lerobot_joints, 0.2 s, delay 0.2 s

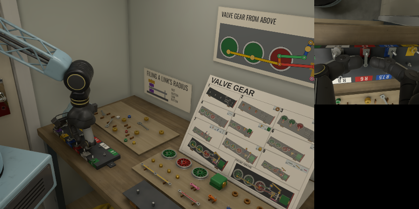R joints -56 69 -65 130 -83 -64 48, 558 57 28, 8 13 -99, 52 84 16, 12, tips 0 -19 158, 30 124 158, 0 16 160, -30 122 160. Torso joints 598. Base. Camera -212 -430 612, 87 23 -44, 26 -97 1
{"j1.pos": -55.8, "j2.pos": 69.2, "j3.pos": -64.6, "j4.pos": 130.2, "j5.pos": -83.0, "j6.pos": -63.6, "j7.pos": 48.5, "grip.pos": 8, "thumb_x.pos": 0.0, "thumb_y.pos": -19.0, "thumb_z.pos": 158.2, "index_x.pos": 30.3, "index_y.pos": 124.1, "index_z.pos": 157.5, "middle_x.pos": 0.0, "middle_y.pos": 16.1, "middle_z.pos": 160.4, "ring_x.pos": -30.3, "ring_y.pos": 121.8, "ring_z.pos": 159.7, "t1.pos": 597.9, "forward.pos": 0.0, "left.pos": 0.0, "turn_left.pos": 0.0}

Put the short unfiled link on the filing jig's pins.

{"j1.pos": -56.0, "j2.pos": 68.3, "j3.pos": -67.3, "j4.pos": 127.7, "j5.pos": -87.4, "j6.pos": -65.4, "j7.pos": 46.8, "grip.pos": 8, "thumb_x.pos": 0.0, "thumb_y.pos": -19.9, "thumb_z.pos": 158.3, "index_x.pos": 30.3, "index_y.pos": 124.1, "index_z.pos": 157.5, "middle_x.pos": 0.0, "middle_y.pos": 16.2, "middle_z.pos": 160.3, "ring_x.pos": -30.3, "ring_y.pos": 125.3, "ring_z.pos": 156.2, "t1.pos": 598.7, "forward.pos": 0.0, "left.pos": 0.0, "turn_left.pos": 0.0}
